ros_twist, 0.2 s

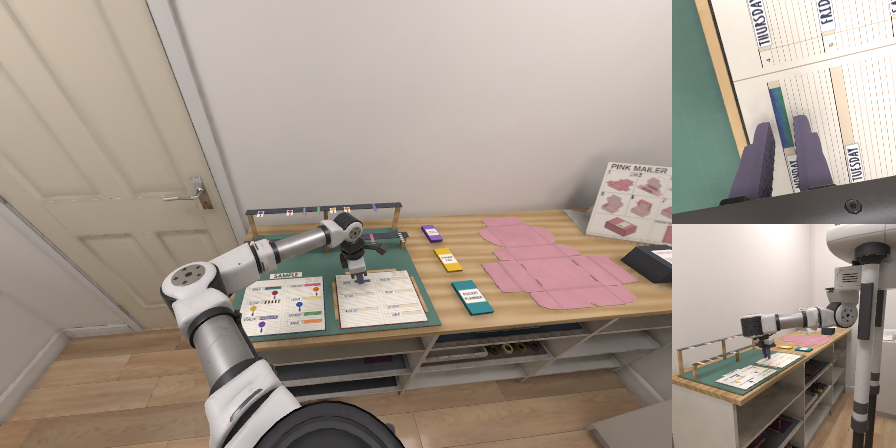R 715 -117 878, 0 -22 -98, -100 -2 0, 17. Base. Camera 255 -6 1477, 78 -5 -63, -7 -100 0

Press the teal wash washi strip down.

twist: {linear: {x: 0.000, y: 0.000, z: 0.000}, angular: {x: 0.00, y: 0.00, z: 0.00}}
gripper: {position: 0.017}
cmd_vel: {linear: {x: 0.000, y: 0.000}, angular: {z: 0.00}}
